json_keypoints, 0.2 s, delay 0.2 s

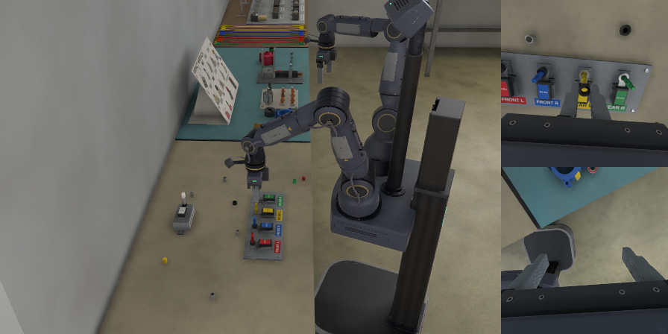R 377 -389 246, 0 0 -100, 0 -100 0, 110. L 380 313 88, 0 0 -100, 35 -94 0, 16. Base. Camera -231 1576 1177, 37 -74 -57, -90 -43 -3
{"right": {"points": [377.1, -388.9, 365.9, 376.9, -324.0, 245.8, 376.7, -454.0, 245.9]}, "left": {"points": [380.9, 312.9, 208.5, 386.7, 295.9, 88.5, 374.0, 329.9, 88.5]}, "base": [0.0, 0.0, 0.000]}

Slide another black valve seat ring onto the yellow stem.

{"right": {"points": [377.0, -388.9, 365.8, 377.0, -324.0, 245.7, 376.8, -454.0, 245.9]}, "left": {"points": [381.7, 314.2, 195.9, 387.2, 298.5, 75.9, 375.4, 330.0, 75.9]}}
